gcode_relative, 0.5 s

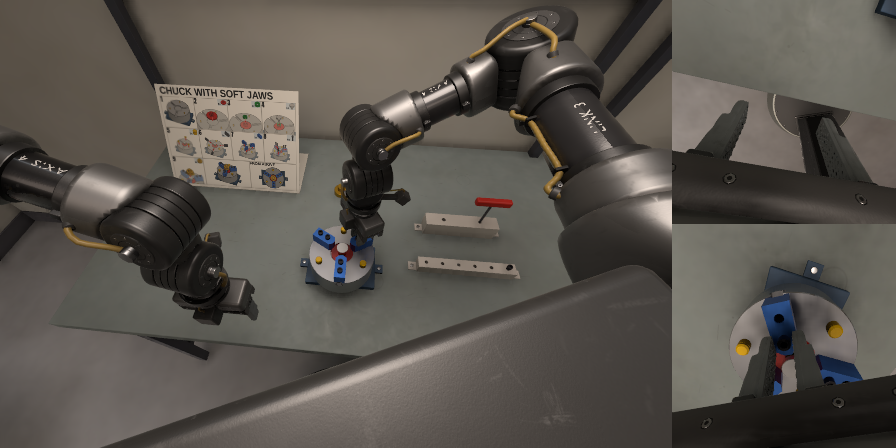R 436 -175 947, 2 0 -100, -99 -13 -2, 18. L 332 121 973, 0 0 -100, -38 -92 0, 69. Base. Head -17 56. Camera 118 -21 1510, 54 -17 -82, -30 -95 0

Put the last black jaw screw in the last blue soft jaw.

T1 G91 G1 X-6.8 Y-16.3 Z17.3 A0.0 B0.0 C0.0 S33.3
